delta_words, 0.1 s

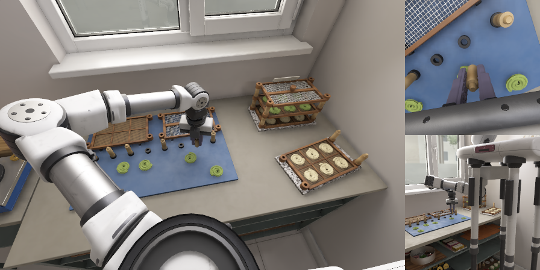R -22 563 432, 0 100 0, 99 0 -15, 17. Base. Head -10 50. Camera 1401, 0 77 64, 100 0 0

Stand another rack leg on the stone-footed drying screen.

R right 51 up 2 near 20 tipnear 1 tipright 1 close 5 B500500500
